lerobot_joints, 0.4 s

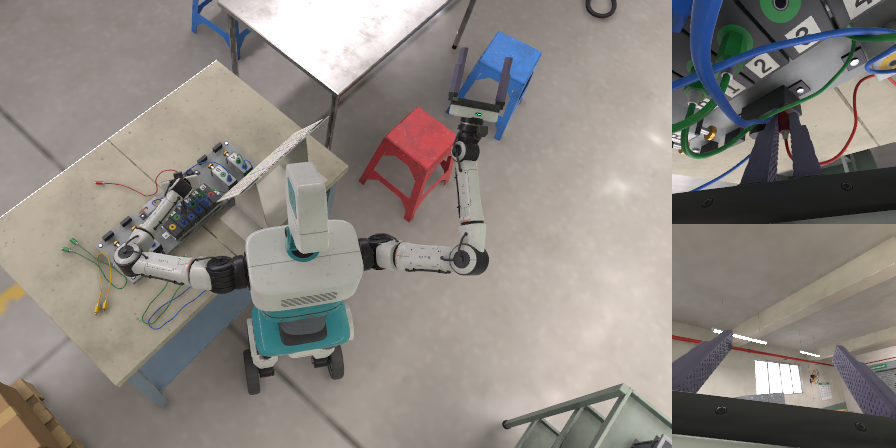R joints 38 144 -18 104 -16 -25 -14, 382 -534 862, 74 -25 62, -13 -96 -23, 128. L joints 52 64 -65 104 43 -58 55, 583 363 67, 61 6 -79, -13 99 -2, 14. Torso joints 391. Base. Camera -562 187 1995, 41 -18 -90, -19 -98 10
{"right_j1.pos": 38.4, "right_j2.pos": 144.0, "right_j3.pos": -17.5, "right_j4.pos": 104.0, "right_j5.pos": -15.6, "right_j6.pos": -24.9, "right_j7.pos": -14.0, "right_grip.pos": 100, "left_j1.pos": 51.8, "left_j2.pos": 63.9, "left_j3.pos": -65.0, "left_j4.pos": 103.6, "left_j5.pos": 42.7, "left_j6.pos": -57.8, "left_j7.pos": 54.8, "left_grip.pos": 11, "t1.pos": 390.7, "forward.pos": 0.0, "left.pos": 0.0, "turn_left.pos": 0.0}

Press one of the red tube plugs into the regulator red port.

{"right_j1.pos": 38.5, "right_j2.pos": 144.0, "right_j3.pos": -17.6, "right_j4.pos": 104.0, "right_j5.pos": -15.6, "right_j6.pos": -24.9, "right_j7.pos": -14.1, "right_grip.pos": 100, "left_j1.pos": 51.9, "left_j2.pos": 63.9, "left_j3.pos": -65.0, "left_j4.pos": 103.6, "left_j5.pos": 42.7, "left_j6.pos": -57.8, "left_j7.pos": 54.8, "left_grip.pos": 23, "t1.pos": 390.6, "forward.pos": 0.0, "left.pos": 0.0, "turn_left.pos": 0.0}
